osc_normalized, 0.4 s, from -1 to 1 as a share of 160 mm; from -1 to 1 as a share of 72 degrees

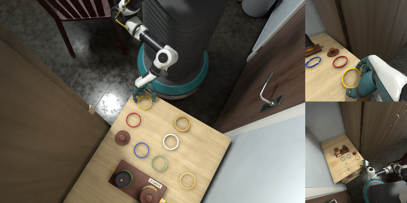R 273 -453 13, 58 -36 -73, -53 -85 0, 45, tips 16 5 125, 16 86 126, 6 44 71, -10 40 63, -21 39 57. Base. Camera 516 -596 1080, -19 15 -97, 59 81 1

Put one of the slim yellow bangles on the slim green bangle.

[-0.001, 0.000, 0.009, 0.000, 0.000, 0.000, 0.42, 0.002, 0.020, 0.000, 0.002, -0.022, 0.000, 0.000, 0.000, -0.024, 0.001, 0.003, -0.017, -0.002, 0.007, -0.017, 0.000, 0.000, 0.000]
